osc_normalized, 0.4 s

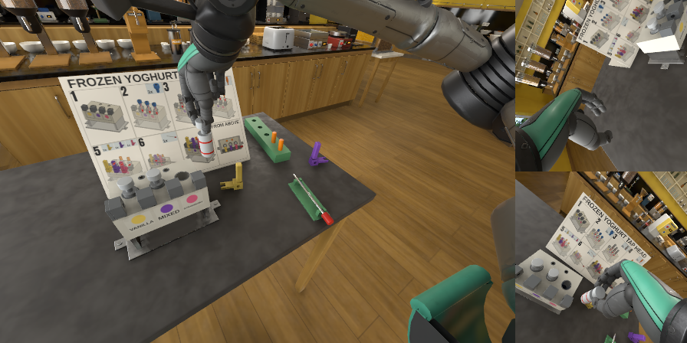R 484 -68 255, 0 0 -100, 98 19 0, 17, tips 15 29 124, 23 61 125, 5 61 125, -10 43 56, -22 42 51. L 394 366 216, 10 24 -96, -95 32 -2, 38, tips 15 -20 124, 24 -73 125, 6 -73 126, -10 -40 66, -21 -39 59. Base. Head -22 33. Camera 150 -33 427, 68 -31 -66, -36 -93 6

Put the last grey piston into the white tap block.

[0.063, 0.303, -0.243, 0.000, 0.000, 0.000, 0.96, -0.007, -0.003, -0.001, 0.000, 0.000, 0.000, 0.000, 0.000, 0.000, 0.000, 0.000, 0.000, 0.000, 0.000, 0.000, 0.000, 0.000, 0.000, 0.000, 0.000, 0.000, 0.21, 0.000, 0.000, 0.000, 0.000, 0.000, 0.000, 0.000, 0.000, 0.000, 0.000, 0.000, 0.000, 0.000, 0.000, 0.000, 0.000, 0.000, 0.000, 0.000, 0.000]
